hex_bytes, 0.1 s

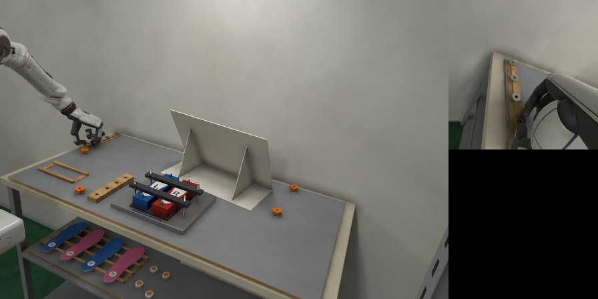R -541 660 1435, 0 100 0, 81 0 58, 5, tips 25 46 154, 25 83 156, 9 62 95, -14 58 85, -30 57 76. Base. Camera 683, 4 39 92, 99 -11 0

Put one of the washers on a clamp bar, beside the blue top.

7437F978E800800800FC8800800800800800800800800800800800800800800800800800800
